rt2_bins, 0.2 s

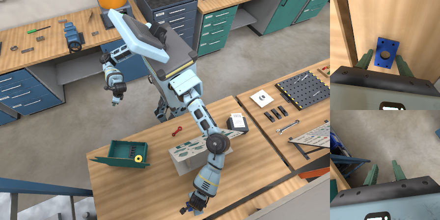R 405 -94 129, 39 -25 -89, -50 -87 2, 40. L 240 769 18, 2 9 -100, -24 -97 -10, 66. Base. Camera 346 689 1151, -21 -45 -87, -88 48 -4

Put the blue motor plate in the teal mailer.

0 128 128 128 128 128 128 163 128 128 128 128 128 128 196 128 128 128
